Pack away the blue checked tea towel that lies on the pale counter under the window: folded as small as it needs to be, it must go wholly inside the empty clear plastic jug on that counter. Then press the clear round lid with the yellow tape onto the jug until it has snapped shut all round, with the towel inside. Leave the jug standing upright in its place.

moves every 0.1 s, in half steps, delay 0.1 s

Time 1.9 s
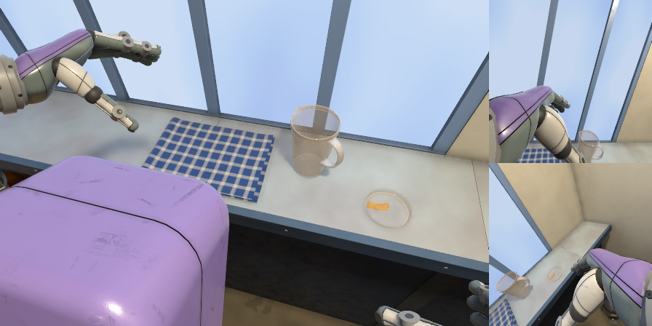C551 R543585272465566566594527523096t515488623i521606624m504606625r487607622e561592179 L462567339580560505486527405096t515512623i521394624m504394625r487393622e377608318

hold
Lm500502500
Li498500500m500519499r500511501
Li496500500m500544485r500542494
Li495500500m502556462r502564467
Li496500500m502543456r503553448
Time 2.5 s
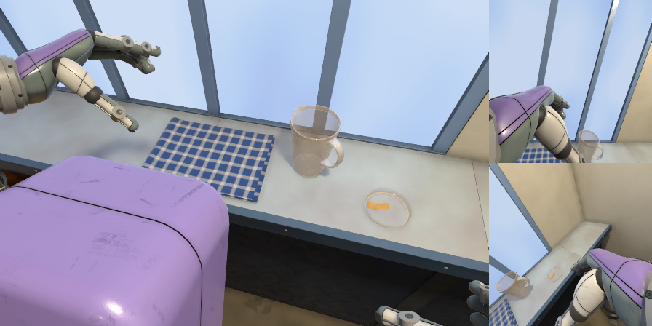C551 R543585272465566566594527523096t515488623i521606624m504606625r487607622e561592179 L462567339580560505485527405081t515512623i518394624m504437611r488435615e377608318

Lm502519467r503526454
Lm501505486r501503475
Lm500502493r500500492
Li500503501m500500495r500500496
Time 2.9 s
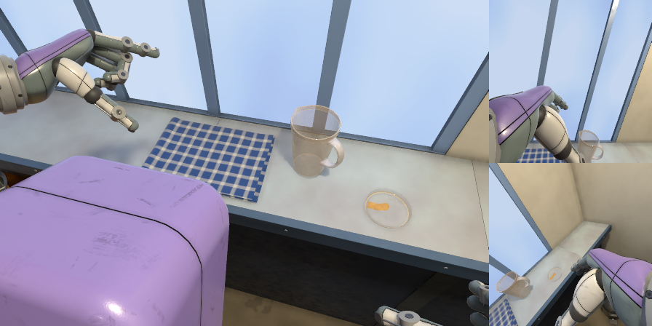C551 R543585272465566566594527523096t515488623i521606624m504606625r487607622e561592179 L462567339580560505486527405072t515512623i515395624m506456579r490460569e377608318

L502504503503502501500t500494501i500511501r500500498
L504512507506506506500t500489501i500516501
L507528517514512513500t500488501i500514500
L513544527522518520500t500487500i500505500
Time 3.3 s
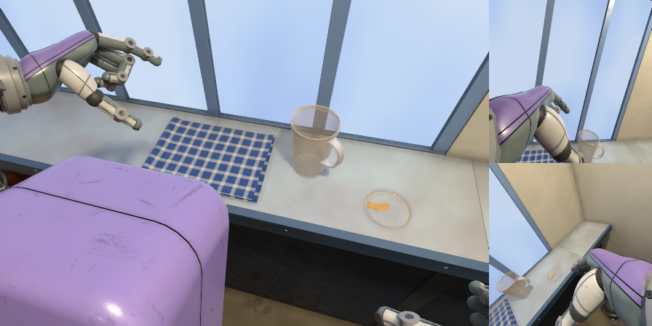C551 R542585272465566566594527523096t515488623i521606624m504606625r487607622e561592179 L462569340578562505482530406057t515504624i515408625m506456574r490460566e377609320

L518558536530524525500t500497500i500503500
L521568541537528530500t500490500i500511500m500500499r500500498
L522574543541530532500t500497500i500502500m500501500r500500499
L522576543542532534500t500491500i500506500
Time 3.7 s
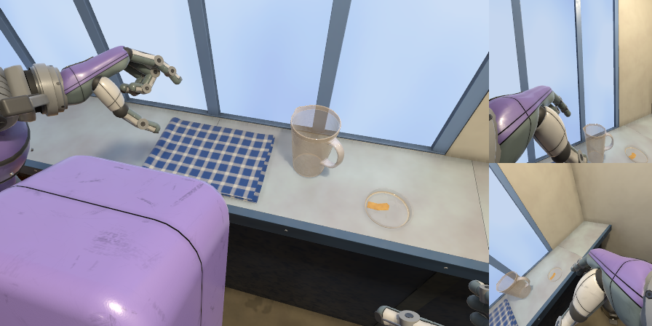C551 R543585272465566566594527523096t515488623i521606624m504606625r487607622e561592179 L466584349564576508455546423041t515493624i515418625m506456573r490460565e381622329

L522578543541532537500t499500500i500495500m500500501r500500501
L523580545541532537500t500501500
L523578545542532534500
L522578543542532534500
